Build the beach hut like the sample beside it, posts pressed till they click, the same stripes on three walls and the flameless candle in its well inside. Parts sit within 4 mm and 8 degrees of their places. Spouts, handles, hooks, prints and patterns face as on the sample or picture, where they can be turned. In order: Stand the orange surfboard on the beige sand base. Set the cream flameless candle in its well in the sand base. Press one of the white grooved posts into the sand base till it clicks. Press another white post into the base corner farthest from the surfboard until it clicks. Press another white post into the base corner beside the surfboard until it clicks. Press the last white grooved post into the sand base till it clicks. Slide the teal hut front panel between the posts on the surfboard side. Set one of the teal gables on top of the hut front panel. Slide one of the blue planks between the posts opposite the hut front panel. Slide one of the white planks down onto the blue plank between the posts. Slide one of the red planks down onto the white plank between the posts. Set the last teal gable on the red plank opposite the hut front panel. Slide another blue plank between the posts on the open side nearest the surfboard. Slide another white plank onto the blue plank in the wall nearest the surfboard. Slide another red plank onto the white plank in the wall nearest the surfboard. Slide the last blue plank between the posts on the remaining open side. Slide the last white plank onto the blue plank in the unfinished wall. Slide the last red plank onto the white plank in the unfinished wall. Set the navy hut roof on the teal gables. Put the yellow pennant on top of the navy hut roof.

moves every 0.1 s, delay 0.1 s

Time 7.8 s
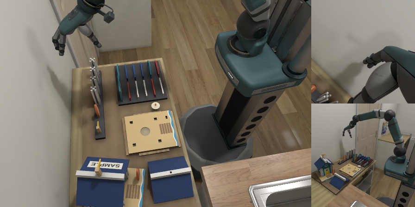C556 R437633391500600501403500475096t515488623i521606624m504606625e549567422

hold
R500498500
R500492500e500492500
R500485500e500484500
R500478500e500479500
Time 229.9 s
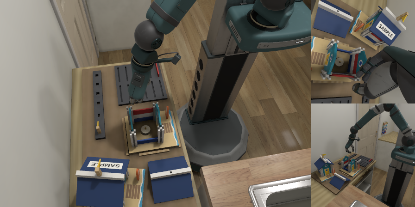C556 R485660370504591542453539421014t515532624i521561626m504562625e553545407

R494499526494518503500
R494502527494518502500
R494506527494518502500
R494510526494517503500
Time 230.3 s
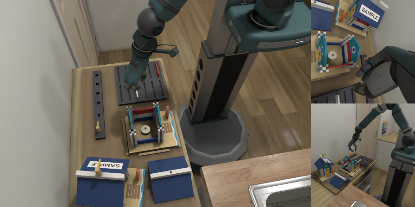C556 R483661380511594532432530433013t515533624i521561626m504561625e554543413

R494516526494517503500
R494522526494517503500
R495530525494516503500
R495536524494515503500
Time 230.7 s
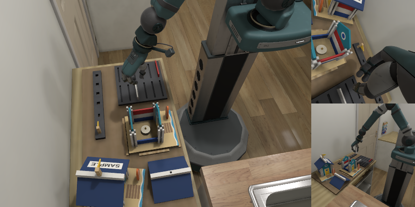C556 R481671390513597520416521450013t515533624i521561626m504561625e549545416

R496539523495514503500
R496541522495514503500
R496541522494514503500
R496540522494514503500
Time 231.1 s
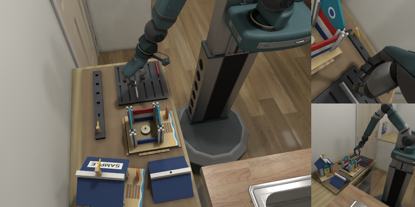C556 R479688399512599509406514468013t515533624i521561626m504561625e539554418

R497536520495512503500
R497531517496510503500
R498522513497508502500
R499514509498505501500
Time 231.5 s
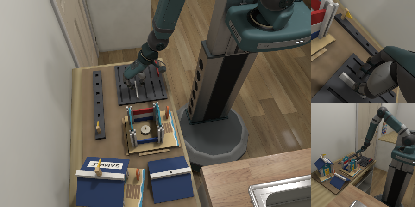C556 R478701406510600501402510482013t515533624i521561626m504561625e530563420

R500507505499502501500
hold
hold
R499499500500500500500
R499500500
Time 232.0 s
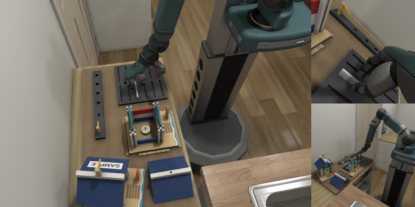C556 R478703407509600500402509484013t515533624i521561626m504561625e529565420

R498502500501500497500
R498504499501500494500
R497507499501500493500
R497509499501499494500
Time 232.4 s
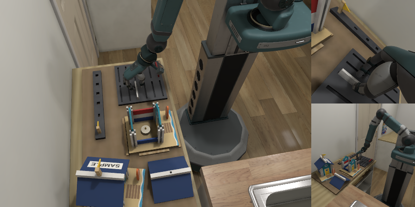C556 R477704407514599501402514484013t515533624i521561626m504561625e528566420

R499509500501499496500
R500508500
R500505500
hold
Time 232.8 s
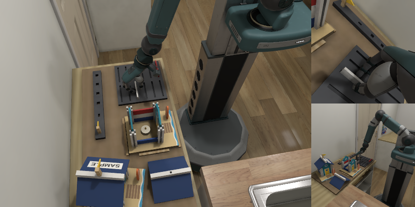C556 R477708406519598502403519484013t515533624i521561626m504561625e526569420

hold
Rt500504500i500495500m500496500
hold
Rt500504500i500494500m500495500
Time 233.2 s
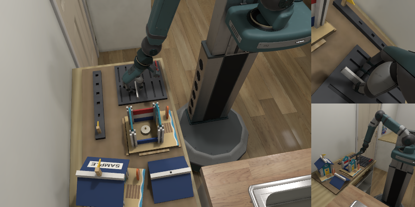C556 R477708406519598502403519484008t515535624i521558626m504558625e526569420

Rt500504500i500494500m500495500
Rt500504500i500494500m500495500
Rt500500499i500498499m501500500
Rt500502499i499498498m500500499
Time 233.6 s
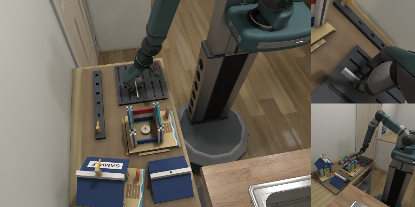C556 R477708406519598502403519484003t515536625i522554626m504554626e526569420

hold
Rt501504499
Rt501503499i500499500
hold
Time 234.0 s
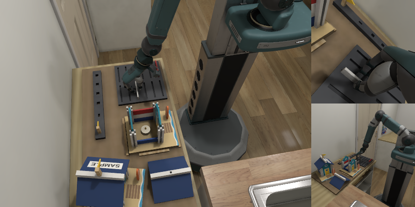C556 R477708406519598502403519484003t515537624i521555625m504555625e526569420

R500499500
R500493500
R500486499500499500500
R502478492502495499500
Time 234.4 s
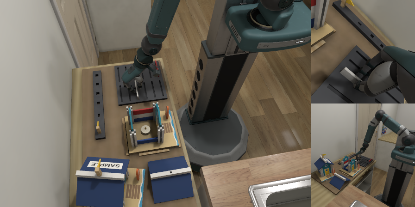C556 R477705406519598502403519483003t515537624i521555626m504555625e528567420

R503472485503491498500
R504467478504487497500
R505463474505484496500
R505461473506483496500
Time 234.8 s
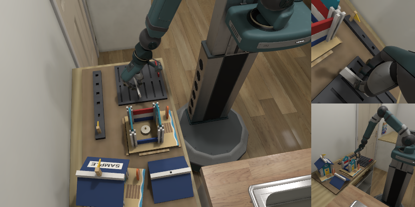C556 R478692398521597512408524468003t515537624i521555626m504555625e536557417

R506461472506483496500t499502500i500497499
R506463471505483496500
R506466471505483496500
R506469472505483496500
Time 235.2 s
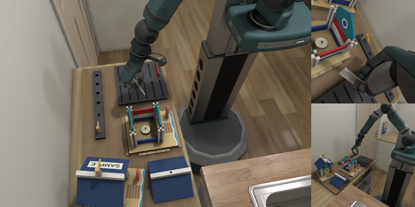C556 R481676388522594525421532448003t514536624i521554625m504556625e544550413

R506471472505483496500
R506473472505483496500
R506475472505482496500
R506476472505482496500
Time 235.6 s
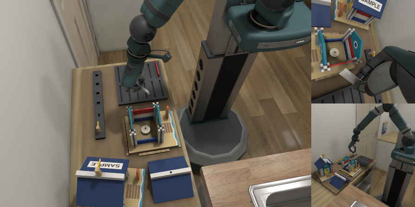C556 R483664377519591537439541432003t514537624i521554625m504556625e549547409

R507476472505483496500
R507477472504483496500
R507477472504483497500
R507477472504483497500
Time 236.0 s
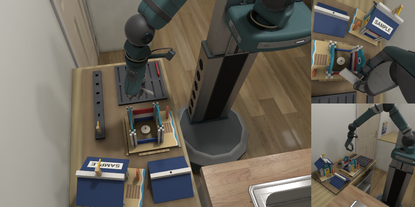C556 R485654365512587548460548422003t514537624i521554625m504556625e551547404

R507478472504483496500
R507483473505483496500
R507490473504482496500
R506503473504483496500
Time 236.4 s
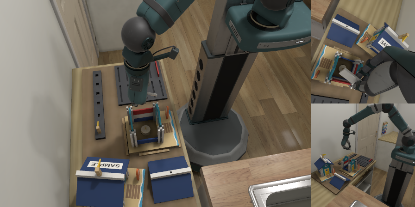C556 R488646354503583555484555418003t514537624i521554625m504556625e552550398

R506516475504484496500
R505530479503487497500
R504538484502490498500
R503542488501492499500
